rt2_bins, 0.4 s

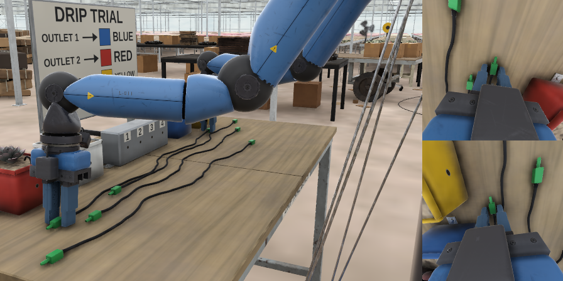R 591 -309 819, 6 -13 -99, -100 -6 -6, 21. L 545 450 814, -1 14 -99, 100 6 0, 25. Base. Camera 11 992 1144, 39 -89 -25, -92 -40 1

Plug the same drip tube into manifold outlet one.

0 128 128 128 128 128 128 254 128 128 128 128 128 128 255 128 128 128
